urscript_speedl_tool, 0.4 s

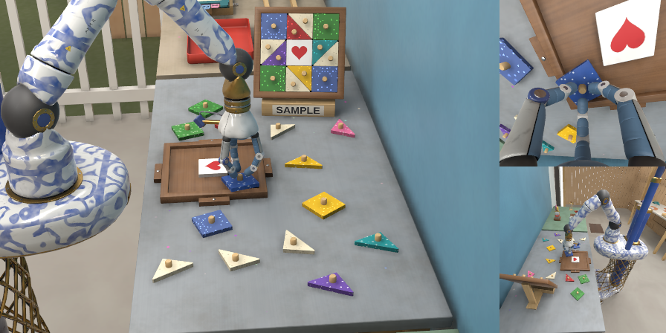R -47 941 1486, 0 99 -13, 67 10 74, 21, tips 0 -19 147, 16 9 146, -16 9 146. Base. Camera 991, -1 53 85, 100 2 0

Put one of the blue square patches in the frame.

speedl(in_tool([0.001, 0.000, 0.024, 0.00, 0.00, 0.00]), a=5)
rq_move(255)
set_thumb([0.000, 0.018, 0.000])
set_index([-0.014, -0.009, 0.000])
set_middle([0.003, -0.002, 0.003])
set_base([0.000, 0.000, 0.000])
